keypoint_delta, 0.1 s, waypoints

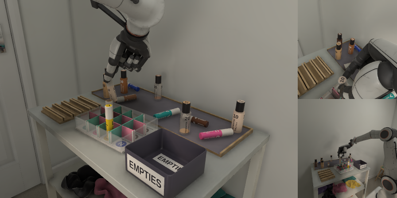R -121 225 747, -46 88 10, 19 -1 98, 6, tips 22 46 176, 23 84 178, 10 64 89, -15 60 79, -31 59 72. Base. Camera 1200, 0 38 92, 100 -1 0

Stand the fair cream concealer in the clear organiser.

R490514495473482505469482493t501510497i501491497m500500500r500500500l501500500 B500500500
